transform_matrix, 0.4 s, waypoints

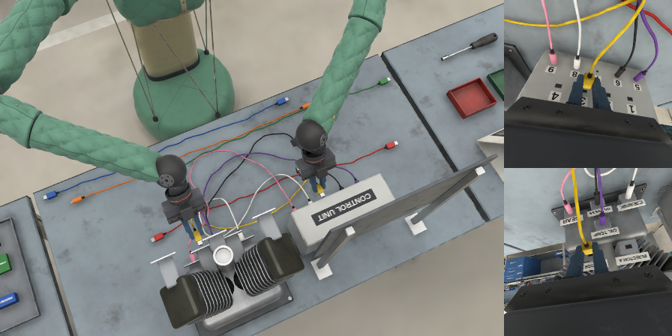R 960 -210 1076, 65 0 -76, -1 100 0, 17. L 959 184 998, 46 0 -89, 0 100 0, 17. Base. Camera 1294 -197 2401, -31 15 -94, 41 91 1
right matrix: -0.764 -0.006 0.645 0.960 -0.004 1.000 0.005 -0.210 -0.645 0.001 -0.764 1.076; gripper: 0.017
left matrix: -0.886 -0.003 0.464 0.959 -0.001 1.000 0.004 0.184 -0.464 0.003 -0.886 0.998; gripper: 0.017
base: 0.000 0.000 0.000

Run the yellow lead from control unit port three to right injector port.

right matrix: -0.759 -0.007 0.651 0.972 -0.003 1.000 0.007 -0.212 -0.651 0.004 -0.759 1.075; gripper: 0.000
left matrix: -0.886 -0.003 0.463 0.974 -0.001 1.000 0.004 0.184 -0.463 0.003 -0.886 0.999; gripper: 0.000
